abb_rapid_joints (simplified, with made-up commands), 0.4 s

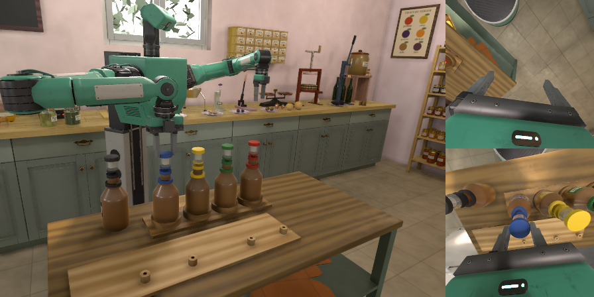R joints 84 84 -81 133 -88 93 -98, 391 -383 273, 0 0 -100, 56 83 0, 44. L joints 117 74 -101 118 104 -100 45, 462 384 381, 0 0 -100, 0 100 0, 110. Torso joints 666. Base. Camera 929 -1141 578, -38 87 -30, 91 41 4
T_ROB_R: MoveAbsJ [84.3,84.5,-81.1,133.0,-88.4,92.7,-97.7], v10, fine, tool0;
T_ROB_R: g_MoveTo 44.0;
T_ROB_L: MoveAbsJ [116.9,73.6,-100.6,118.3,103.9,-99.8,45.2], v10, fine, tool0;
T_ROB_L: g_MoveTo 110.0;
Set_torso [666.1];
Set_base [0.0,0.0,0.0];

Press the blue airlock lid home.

T_ROB_R: MoveAbsJ [84.1,84.4,-81.2,132.9,-88.7,92.4,-97.7], v10, fine, tool0;
T_ROB_R: g_MoveTo 57.0;
